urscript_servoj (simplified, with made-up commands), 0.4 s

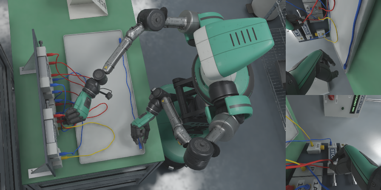R joints 129 4 -122 60 44 1 29, 757 133 182, 85 18 -49, 1 93 35, 0, tips 16 38 124, 17 55 126, 6 44 69, -10 40 62, -21 39 56. L joints 137 36 -124 133 56 -113 68, 454 237 55, 3 85 -53, -100 1 -4, 8, tips 15 -30 124, 15 -63 126, 6 -44 74, -10 -40 66, -21 -39 59. Torso joints 158. Base. Camera 720 570 1592, -19 -33 -93, -97 20 13
right: servoj([2.2485, 0.0710, -2.1346, 1.0416, 0.7749, 0.0173, 0.5047])
right: rq_move(255)
right: set_thumb([0.016, 0.038, 0.124])
right: set_index([0.017, 0.055, 0.126])
right: set_middle([0.006, 0.044, 0.069])
right: set_ring([-0.010, 0.040, 0.062])
right: set_little([-0.021, 0.039, 0.056])
left: servoj([2.3921, 0.6316, -2.1680, 2.3291, 0.9696, -1.9645, 1.1830])
left: rq_move(233)
left: set_thumb([0.015, -0.030, 0.124])
left: set_index([0.015, -0.063, 0.126])
left: set_middle([0.006, -0.044, 0.074])
left: set_ring([-0.010, -0.040, 0.066])
left: set_little([-0.021, -0.039, 0.059])
set_torso([0.158])
set_base([0.000, 0.000, 0.0000])

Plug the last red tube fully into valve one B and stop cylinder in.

right: servoj([2.2449, 0.0810, -2.1224, 1.0542, 0.7687, 0.0082, 0.4968])
right: rq_move(230)
right: set_thumb([0.015, 0.030, 0.125])
right: set_index([0.015, 0.065, 0.125])
right: set_middle([0.006, 0.044, 0.074])
right: set_ring([-0.010, 0.040, 0.066])
right: set_little([-0.021, 0.039, 0.059])
left: set_middle([0.006, -0.044, 0.073])
set_base([0.000, 0.000, -0.0002])
